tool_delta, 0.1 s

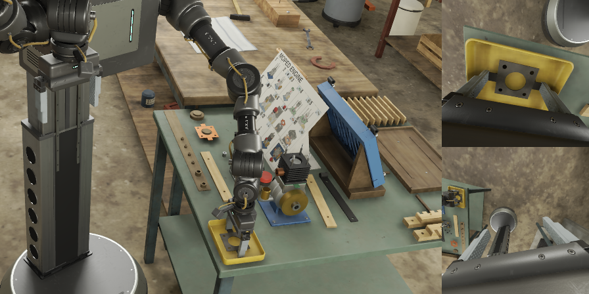R -209 696 1076, 0 100 0, -71 0 -70, 110. L 233 1270 1356, 0 100 0, -30 0 95, 105. Base. Camera 2086, 9 57 82, 99 -15 0

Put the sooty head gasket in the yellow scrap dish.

R500500500 L501501501500500500505 B500500500
